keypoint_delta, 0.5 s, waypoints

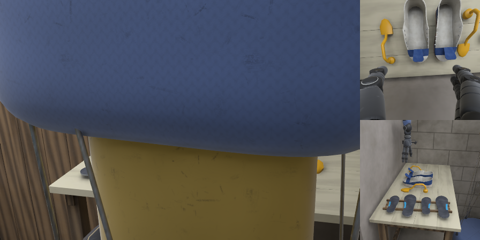R 286 302 1325, 0 100 0, -91 0 42, 152, tips 0 -92 177, 15 90 178, -15 90 178. Base. Camera 517, -2 28 96, 100 6 0

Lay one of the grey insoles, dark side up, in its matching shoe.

R501500499 B436611518
